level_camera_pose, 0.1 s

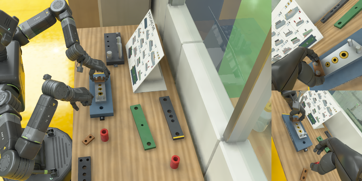R -228 972 790, 0 100 1, 75 0 66, 35, tips 15 22 125, 24 72 126, 7 72 126, -10 40 66, -21 39 60. L -182 1095 1078, 1 100 2, -99 2 -15, 52, tips 14 -10 124, 24 -76 125, 6 -77 126, -10 -43 56, -22 -42 51. Base. Camera 1163, 1 74 67, 100 -1 0
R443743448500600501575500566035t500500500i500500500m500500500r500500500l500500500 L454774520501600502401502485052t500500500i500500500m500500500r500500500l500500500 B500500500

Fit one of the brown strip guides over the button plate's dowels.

R445758440500600501571500570064t500483500i500517500m500517500l501500499 L454772519501600503401501486053t501501500i499499500r500501500l501500500
